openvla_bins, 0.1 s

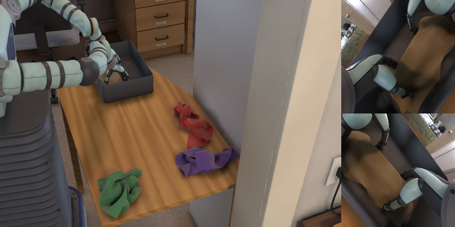R -238 -129 1830, -21 80 56, 82 -17 55, 73, tips 12 -3 105, 18 81 105, 4 83 105. L -285 -209 1931, -21 81 55, -97 -8 -24, 72, tips 13 3 104, 18 -82 105, 3 -82 105. Base. Camera 1877, 0 -78 -63

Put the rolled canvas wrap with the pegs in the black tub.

128 128 128 128 128 128 235 128 127 128 128 128 128 128 128 128 128 128 128 128 128 128 231 128 129 128 128 128 128 128 128 128 128 128 128
